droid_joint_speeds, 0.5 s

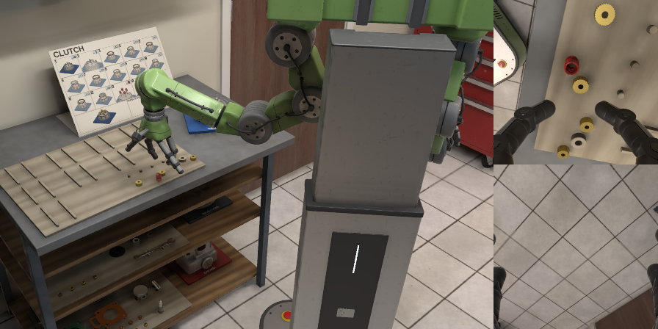R joints 20 -36 60 95 105 165 -6, 349 -297 86, 0 0 -100, 0 100 0, 126, tips 18 -74 147, 18 74 147, -18 74 147, -18 -74 147. L joints 80 -25 70 65 124 143 -77, 143 564 75, 0 0 -100, 51 86 0, 126, tips 18 102 130, 18 -104 128, -18 -26 146, -18 26 147. Torso joints 734. Base. Camera -1206 246 976, 83 3 -55, 6 -100 3

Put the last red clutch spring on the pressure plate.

[0.00, 0.00, 0.00, 0.00, 0.00, 0.00, 0.00, 0.00, 0.000, 0.000, 0.000, 0.000, 0.000, 0.000, 0.000, 0.000, 0.000, 0.000, 0.000, 0.000, 0.11, 0.03, -0.02, -0.02, 0.03, -0.04, -0.07, 0.00, 0.000, 0.000, 0.000, 0.000, 0.000, 0.000, 0.000, 0.000, 0.000, 0.000, 0.000, 0.000, 0.000, 0.000, 0.000, 0.000]
